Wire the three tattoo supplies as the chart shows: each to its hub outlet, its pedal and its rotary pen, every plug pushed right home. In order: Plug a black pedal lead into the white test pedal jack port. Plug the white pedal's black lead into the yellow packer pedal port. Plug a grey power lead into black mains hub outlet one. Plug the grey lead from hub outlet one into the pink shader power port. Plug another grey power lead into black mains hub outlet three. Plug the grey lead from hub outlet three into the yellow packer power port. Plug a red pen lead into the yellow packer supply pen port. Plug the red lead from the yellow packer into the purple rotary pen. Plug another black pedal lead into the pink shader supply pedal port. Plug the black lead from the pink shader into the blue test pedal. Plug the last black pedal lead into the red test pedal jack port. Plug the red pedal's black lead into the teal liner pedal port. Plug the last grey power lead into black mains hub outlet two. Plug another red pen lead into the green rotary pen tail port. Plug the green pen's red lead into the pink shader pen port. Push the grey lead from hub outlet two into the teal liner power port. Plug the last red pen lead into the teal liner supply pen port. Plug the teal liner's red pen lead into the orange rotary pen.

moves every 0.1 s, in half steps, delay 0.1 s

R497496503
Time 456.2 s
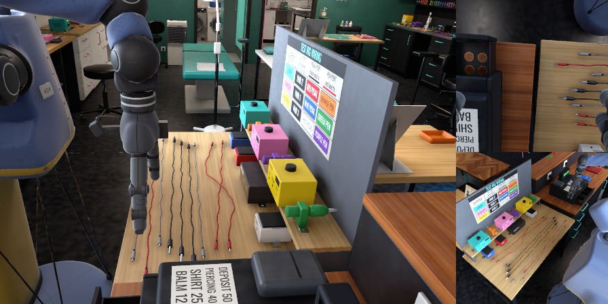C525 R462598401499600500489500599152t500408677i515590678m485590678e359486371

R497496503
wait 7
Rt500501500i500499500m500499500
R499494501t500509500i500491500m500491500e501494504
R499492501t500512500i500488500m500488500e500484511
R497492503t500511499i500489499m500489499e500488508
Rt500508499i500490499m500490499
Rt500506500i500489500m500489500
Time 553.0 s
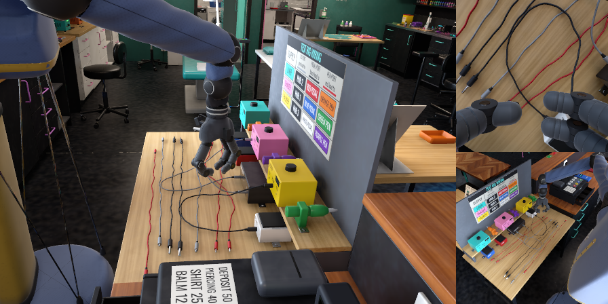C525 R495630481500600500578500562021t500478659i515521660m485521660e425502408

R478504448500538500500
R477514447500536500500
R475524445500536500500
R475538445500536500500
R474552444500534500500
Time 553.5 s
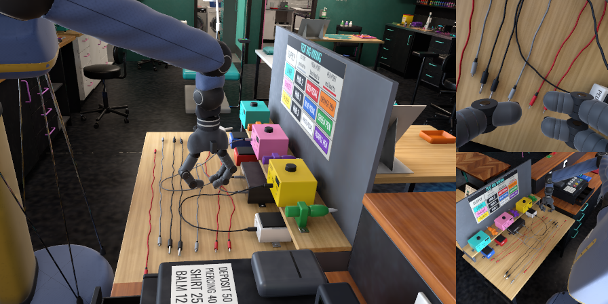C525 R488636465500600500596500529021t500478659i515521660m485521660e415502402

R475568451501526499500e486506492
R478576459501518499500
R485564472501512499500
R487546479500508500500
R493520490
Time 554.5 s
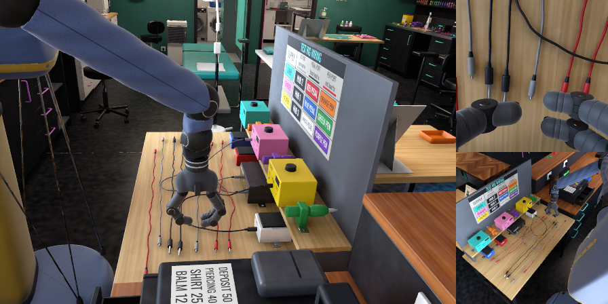C525 R484655454500600500599500512021t500478659i515521660m485521660e413505401

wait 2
R497512506499504501500t500502500i500499500m500499500
R497530509500508506500t500504499i500498499m500497499
R500552514499512510500t500502500i500499500m500499500
R503566514499514513500t500503499i500498499m500498499
R502564513499510510500t500504498i500496499m500496499
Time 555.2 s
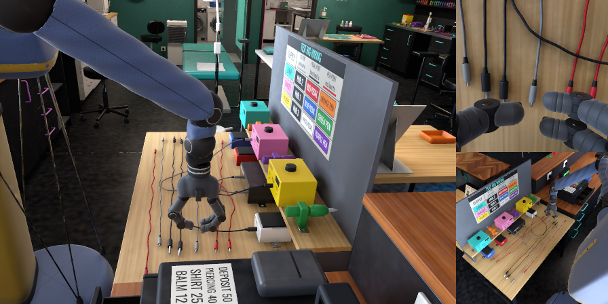C525 R484665457493600500600507504016t500481658i515520660m485519660e422510407

R499552507500508506500t500504498e539526532
R496536504t500498501i500500501m500500501
R496524501m500502501
R496512501
hold
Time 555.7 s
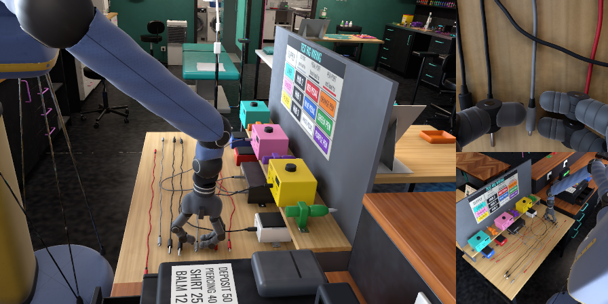C525 R484676457490600500600510501014t500481658i515518660m485518660e427514412

hold
hold
hold
hold
hold
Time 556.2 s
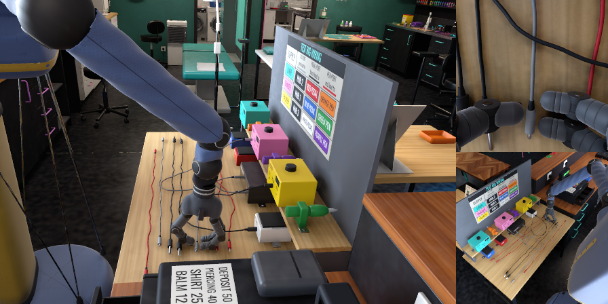C525 R484676457490600500600510501015t500480658i515518660m485518660e427514412

Rm500501500
Rt500505500i500495500m500495500
hold
R499496501t500505500i500495500
Rt500503500i500495500m500495500
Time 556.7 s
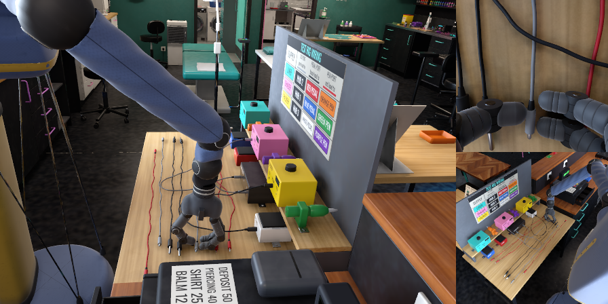C525 R484676457490600500600510501006t500485658i515514660m485514660e427514412

Rt500500501i500495500m500495500
Rt500498500i500495500m500499500
Ri500495500m500501500
Ri500494500
Ri500494500
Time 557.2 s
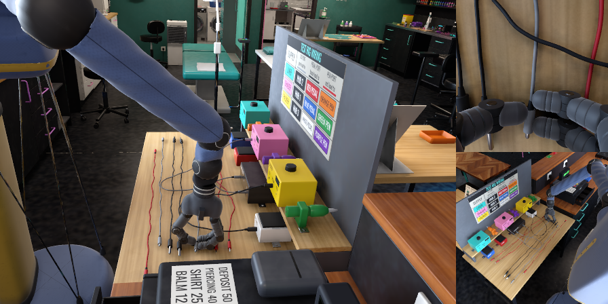C525 R484675457490600500600510501004t500484659i515508661m485512660e427514412

Rt500504498i500498498m500496498
R497494506
R497486514i500499498
R498476525500496500500t500504499
R498464528499488501500t500505498i500497498m500497499
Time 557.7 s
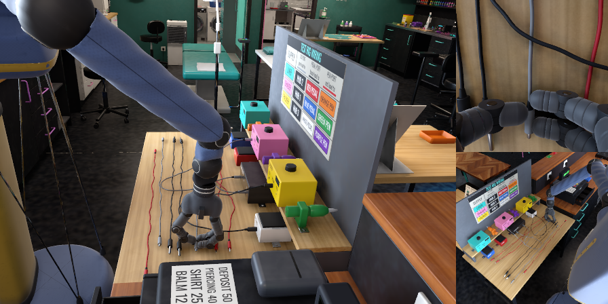C525 R484673460490600500600510502002t500485658i515507660m485511660e427513412

R498454525499480501500i500496498m500496499
R496446516499470501500
R497440506499464501500t500506497i500495497m500495498
R496438501499462501500
R499438501499462501500t500507496i500494496m500494497
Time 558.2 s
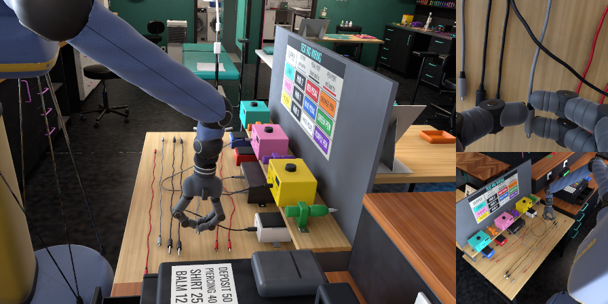C525 R484659463490599497595510529001t500485659i515507661m485511660e425509409

R501442504499462501500e501480499
R506444511499460501500t500508496i500493496e509478503
R509450517499460501500e513484507
R512454520497462503500t500509495m500493496e511496508
R516458524496462501500t500510495i500492495m500492496e520492514
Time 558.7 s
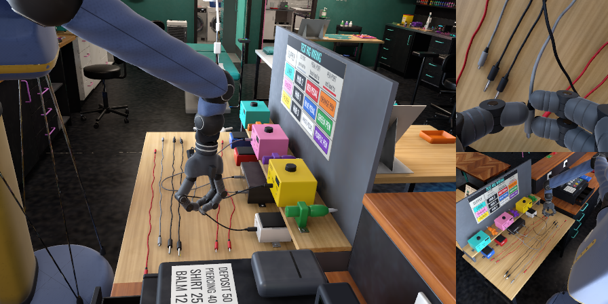C525 R486647466492599493580511558001t500485659i515507661m485511660e425504409

R517464528497462500500e526492519
R525468535497462500500
R527472538499462501500t500511493i500490494m500491495
R532478542499462501500
R533476543497462500500
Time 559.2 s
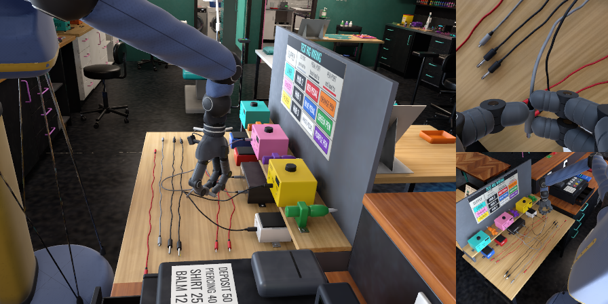C525 R493639474494599489555512583001t500485659i515507661m485511660e433502415

R533478546497462500500t500512492i500489493m500489494
R533478546497460500500
R533478543499460499500t500513492i500488493
R533478543499462499500e534492533
R533478546499462499500t500514491m500488493e534488533
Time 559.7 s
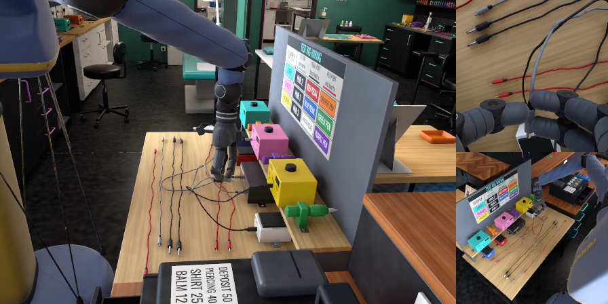C525 R502634485498599486522514597001t500485659i515507661m485511660e442501424

R536480546499462499500
R543490545499462499500
R552506542499466499500
R558534529499478499500
R560550519
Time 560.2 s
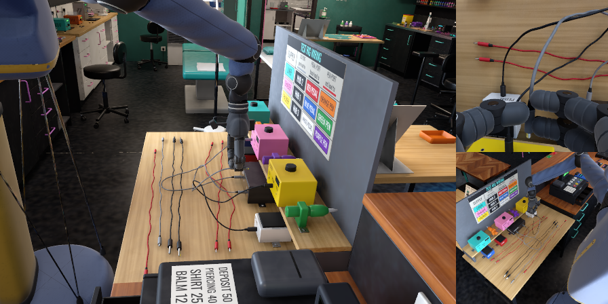C525 R515633497503599486489515598001t500486659i515507661m485511660e452501435

R554542510
R540522505500500497500e522512532
R518504501
hold
hold
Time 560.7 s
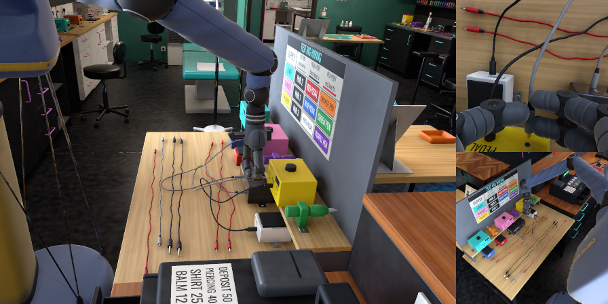C525 R526642499504599485487515598001t500486659i515507661m485511660e457504441

hold
R499498501
hold
hold
hold
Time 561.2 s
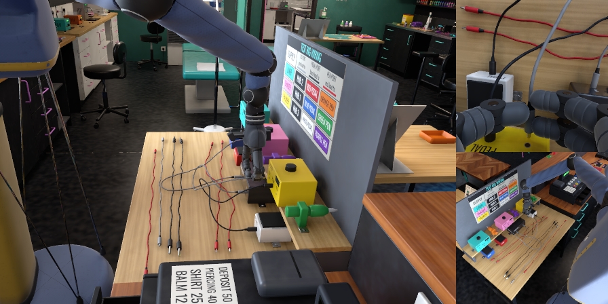C525 R526642499504599485487515598001t500486659i515507661m485511660e457504441

hold
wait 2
R499496501
R503496503500502503500
R504496504499504504500
R504496504499504504500
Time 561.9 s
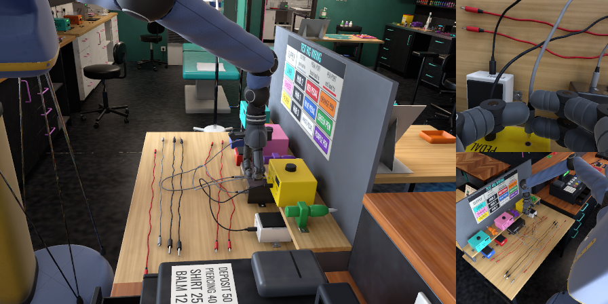C525 R527642499503599485488515598001t500486659i515507661m485511660e458504443

R506498503
R509496503
R509496503
R509496503
R509496503
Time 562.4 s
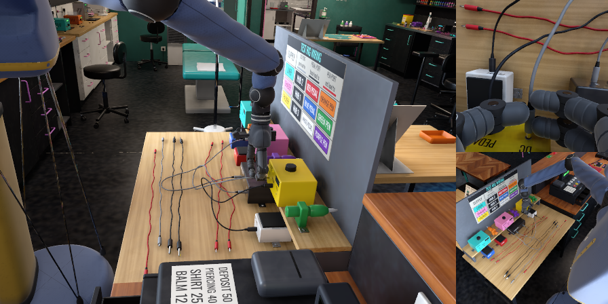C525 R529642499501599485489515598001t500485659i515507661m485511660e459505445

R511496503
R513496504
R514496503
R517496503
R518494504
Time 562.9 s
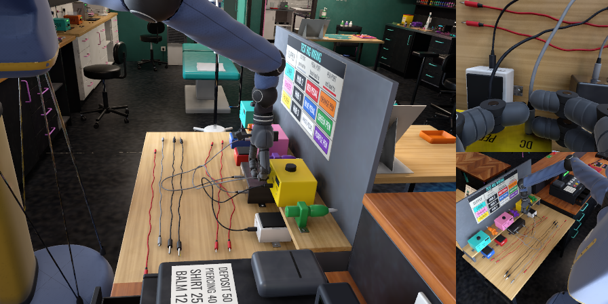C525 R531642499501599485489515598001t500486659i515507661m485511660e461505447

R516494504
R518494504
R499498501500500500500
R497496500
R497496500500500500500
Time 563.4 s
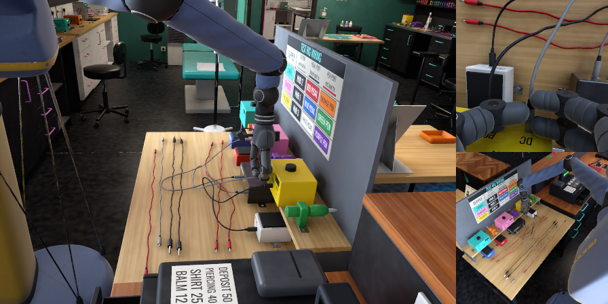C525 R532642499501599485489515598001t500485659i515507661m485510660e461505447

hold
hold
hold
R497494503t500515491i500487492
Rt500510493i500492494m500492495
R496494501t500501497i500504497m500502498
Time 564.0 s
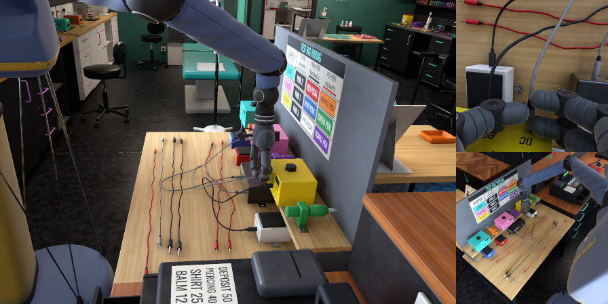C525 R532642500501599485489515598001t500485659i515507661m485510660e461505447

R494494500t500494500i500510499m500509500
R493494502t500492500i500511499m500510500
R493492502i500511501
R489478500i500506501
R480460497500502500500t500499500
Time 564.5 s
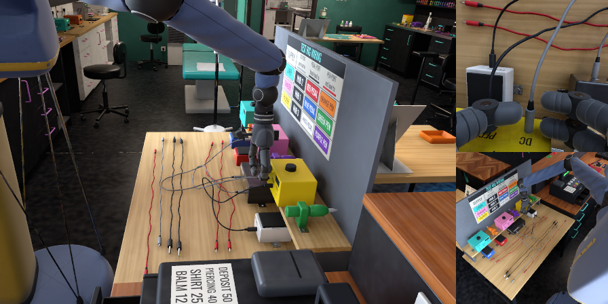C525 R530640499501599485489515598020t500478659i515520660m485520660e460504445

R466446492501508499500
R459442485503514500500
R466458478501524501500
R477480475501532501500
R487496473504536501500e486502483
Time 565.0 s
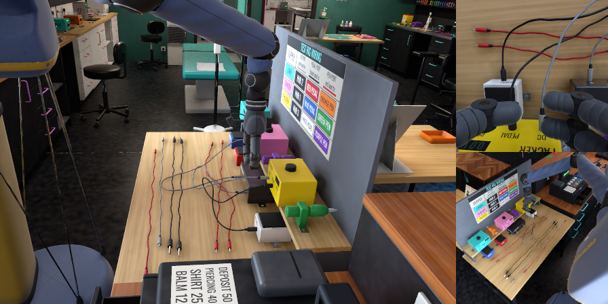C525 R523629495500599486506514599021t500477659i515521660m485521660e453501436

R488498472504538501500e487502482
R488498472503538500500e483504480
R485498472503536500500e480510478
R487492471504536499500e480502478
R485498472503536500500
